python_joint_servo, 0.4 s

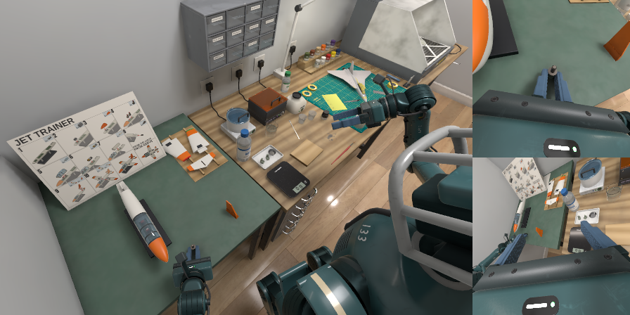R joints 54 42 -11 126 -94 90 37, 429 -145 1109, 48 70 -53, 56 -71 -43, 110. L joints 108 123 -138 129 -124 19 5, 342 399 796, 77 -19 -61, -24 -97 0, 15. Torso joints 312. Base. Camera 91 378 1582, 55 -28 -78, -42 -91 2
right.servo_j([0.946, 0.732, -0.198, 2.193, -1.647, 1.563, 0.654])
right.gripper.move(0.110)
left.servo_j([1.880, 2.145, -2.413, 2.259, -2.166, 0.334, 0.090])
left.gripper.move(0.015)
torso.move(0.312)
base.move(0.000, 0.000, 0.000)

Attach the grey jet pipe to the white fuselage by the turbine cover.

left.servo_j([1.755, 2.095, -2.176, 2.319, -2.008, 0.444, 0.029])
left.gripper.move(0.000)
